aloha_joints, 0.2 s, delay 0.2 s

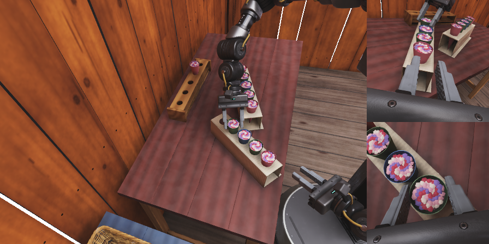R joints 59 63 -94 104 -34 4 -133, 446 -293 132, 14 58 -80, 97 -24 0, 51. L joints 47 32 -126 114 40 -9 -145, 332 -16 170, 33 -92 -21, -94 -33 -2, 24. Torso joints 877. Base. Camera 684 294 899, -5 -66 -75, -97 22 -12
[0.826, 0.564, -2.191, 1.995, 0.690, -0.159, -2.538, 0.22, 1.034, 1.094, -1.640, 1.812, -0.601, 0.072, -2.329, 0.46, 0.877, 0.000, 0.000, 0.000]

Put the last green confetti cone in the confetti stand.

[0.826, 0.564, -2.191, 1.994, 0.690, -0.159, -2.538, 0.22, 1.016, 1.083, -1.643, 1.788, -0.586, 0.077, -2.345, 0.57, 0.877, 0.000, 0.000, 0.000]
